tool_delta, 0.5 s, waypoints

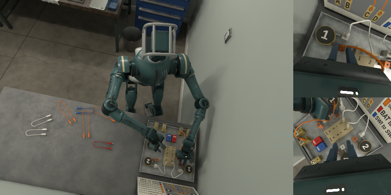R 254 1259 185, 45 84 -29, -54 0 -84, 29. L 428 1359 92, -1 82 -57, -100 0 2, 25. Base. Camera 2203, 11 91 41, 99 -12 0

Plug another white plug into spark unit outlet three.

R494510473489492518500 L500500447501492501500 B500500500
